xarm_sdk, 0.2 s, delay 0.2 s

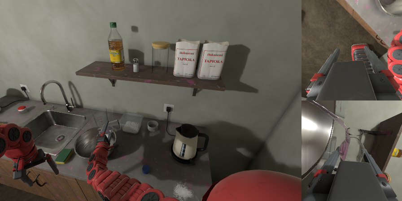R 855 -162 208, 85 -53 4, 4 15 99, 69. L 655 170 257, 0 0 -100, 0 -100 0, 80. Camera 163 -46 840, 71 -44 -55, -52 -85 0
right.set_servo_cartesian([855.1, -161.6, 207.6, 87.4, 8.9, 57.9])
right.set_gripper_position(737)
left.set_servo_cartesian([655.4, 169.7, 257.2, 179.9, 0.1, 0.0])
left.set_gripper_position(850)

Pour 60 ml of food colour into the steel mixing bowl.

right.set_servo_cartesian([854.8, -162.1, 208.0, 87.4, 9.0, 57.8])
right.set_gripper_position(631)
left.set_servo_cartesian([654.9, 169.4, 257.5, 180.0, 0.1, 0.0])
